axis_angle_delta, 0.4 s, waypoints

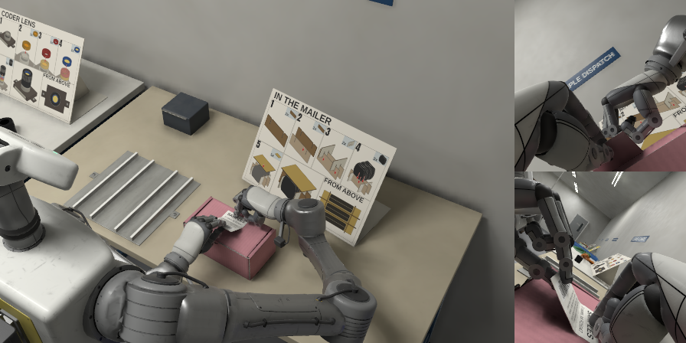R 595 -54 100, 2 58 -82, 4 82 58, 0, tips 23 48 87, 19 52 135, 6 47 80, -11 43 72. L 524 -48 118, 90 -3 -43, -43 1 -90, 0, tips 18 -46 134, 18 -57 135, 7 -48 68, -11 -47 60. Base. Camera -270 -674 1257, 61 40 -68, 53 -85 -1

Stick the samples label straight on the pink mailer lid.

right position: -0.1 0.0 -0.9; rotation: 0.33 0.01 -0.94 0.6; thumb: 0.0 0.0 0.1; index: -0.1 -0.1 0.0; middle: 0.0 0.0 0.0; ring: 0.0 0.0 0.0
left position: 0.1 0.0 0.1; thumb: 0.1 -1.9 -0.8; index: 0.4 1.9 -0.8; middle: 0.0 0.1 0.0; ring: 0.0 0.1 0.0
base: 0.1 0.0 0.0
